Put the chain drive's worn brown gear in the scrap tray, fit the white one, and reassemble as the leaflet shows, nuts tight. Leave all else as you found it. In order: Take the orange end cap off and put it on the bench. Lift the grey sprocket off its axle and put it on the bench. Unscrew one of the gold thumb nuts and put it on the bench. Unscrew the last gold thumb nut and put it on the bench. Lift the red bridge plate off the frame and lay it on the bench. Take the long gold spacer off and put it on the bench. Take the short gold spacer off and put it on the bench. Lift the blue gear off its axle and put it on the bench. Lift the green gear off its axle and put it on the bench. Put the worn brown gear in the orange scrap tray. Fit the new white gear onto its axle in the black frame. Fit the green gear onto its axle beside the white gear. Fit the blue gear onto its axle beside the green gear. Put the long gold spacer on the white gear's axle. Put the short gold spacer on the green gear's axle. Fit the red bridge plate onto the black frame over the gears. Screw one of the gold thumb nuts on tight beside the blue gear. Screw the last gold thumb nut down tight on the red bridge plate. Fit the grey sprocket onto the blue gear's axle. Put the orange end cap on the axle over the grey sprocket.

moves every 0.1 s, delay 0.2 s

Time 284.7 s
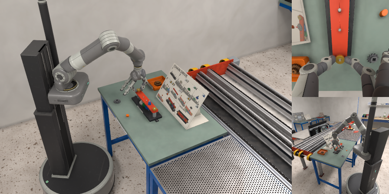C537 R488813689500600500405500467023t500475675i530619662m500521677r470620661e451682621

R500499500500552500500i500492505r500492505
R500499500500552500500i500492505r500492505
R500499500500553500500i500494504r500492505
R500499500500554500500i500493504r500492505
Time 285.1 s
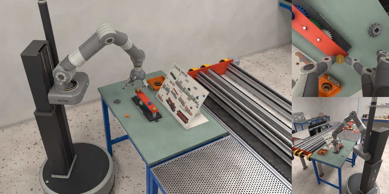C537 R488813689500600500411500546023t500475675i530609669m500521678r470609668e446675631

R500499500500554500500r500492505
R500499500500554500500i500497502r500492504
R500499500500554500500i500497501
R500499500500554500500
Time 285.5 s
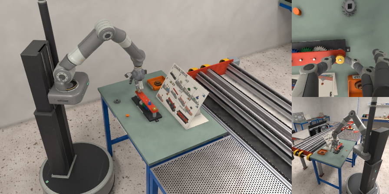C537 R488813689500600500474500597023t500475675i530601674m500521678r470600674e443672638

R500499499500554500500i500499500r500497501
R500499499500554500500i500497501
R500499500500554500500i500496502
R500499500500555500500
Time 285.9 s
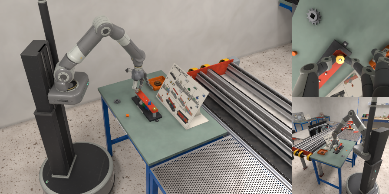C537 R489813689500600500554500584023t500475675i530599674m500521678r470595676e440670645

R500499499500554500500
R500499499500554500500
R500499500500554500500
R500499500499554500500
